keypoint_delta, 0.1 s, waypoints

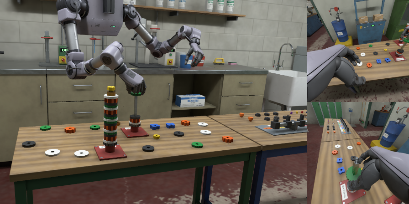R -63 286 1330, 9 89 45, 95 5 -31, 32, tips 15 10 124, 23 70 126, 5 45 64, -12 42 58, -28 39 52. L 228 171 1720, -40 89 -21, -55 -5 83, 45, tips 15 -17 124, 23 -77 125, 5 -77 125, -11 -40 66, -27 -38 59. Base. Camera 493, 1 24 97, 100 -6 0

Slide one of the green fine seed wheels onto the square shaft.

R499554501518501495487499503t500509499i499492498m500499501r500500500l500499501 L499501499t500500500i500500500r500500500l500500500 B500500500
